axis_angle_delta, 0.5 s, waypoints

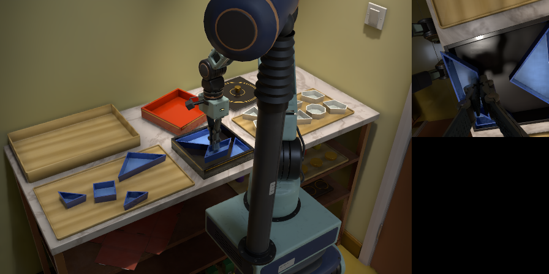R 433 -87 905, -9 1 -100, 100 2 -9, 2. Base. Camera -622 629 1830, 69 -44 -58, -54 -84 1

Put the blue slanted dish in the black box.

position: 0.1 -0.2 -0.3; rotation: -0.96 -0.10 -0.25 0.3; gripper: 0.0
base: 0.0 0.0 0.0
